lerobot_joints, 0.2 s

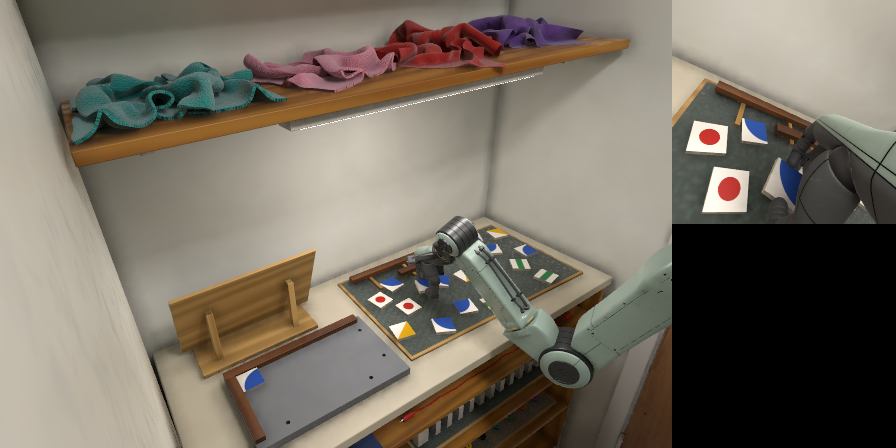R joints -28 20 118 -28 -108 32, 585 180 51, 1 0 -100, 94 -34 1, 27, tips 22 25 129, 22 88 130, 8 53 77, -14 50 70. Torso joints 531. Camera -152 783 769, 79 -38 -48, -46 -89 -6
{"j1.pos": -28.2, "j2.pos": 19.5, "j3.pos": 117.7, "j4.pos": -28.3, "j5.pos": -107.9, "j6.pos": 32.4, "grip.pos": 23, "thumb_x.pos": 22.3, "thumb_y.pos": 24.5, "thumb_z.pos": 128.9, "index_x.pos": 22.0, "index_y.pos": 87.9, "index_z.pos": 130.5, "middle_x.pos": 7.8, "middle_y.pos": 53.1, "middle_z.pos": 77.2, "ring_x.pos": -13.7, "ring_y.pos": 50.4, "ring_z.pos": 69.5, "t1.pos": 531.2}

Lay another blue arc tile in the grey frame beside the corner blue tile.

{"j1.pos": -34.8, "j2.pos": 22.1, "j3.pos": 115.7, "j4.pos": -31.5, "j5.pos": -109.1, "j6.pos": 34.1, "grip.pos": 11, "thumb_x.pos": 22.6, "thumb_y.pos": 30.8, "thumb_z.pos": 127.5, "index_x.pos": 22.8, "index_y.pos": 80.2, "index_z.pos": 128.6, "middle_x.pos": 7.8, "middle_y.pos": 53.9, "middle_z.pos": 76.2, "ring_x.pos": -13.7, "ring_y.pos": 50.7, "ring_z.pos": 68.6, "t1.pos": 531.2}
